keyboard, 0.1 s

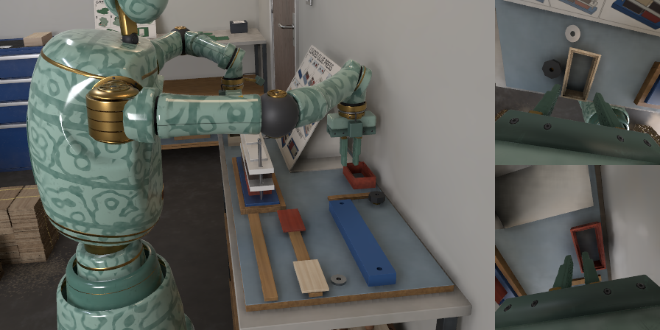R 236 498 1170, 0 100 0, 100 0 9, 19. L -61 498 1486, 0 100 1, 5 1 -100, 63. Base. Camera 572, -2 39 92, 100 5 0

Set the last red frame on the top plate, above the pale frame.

R> f3
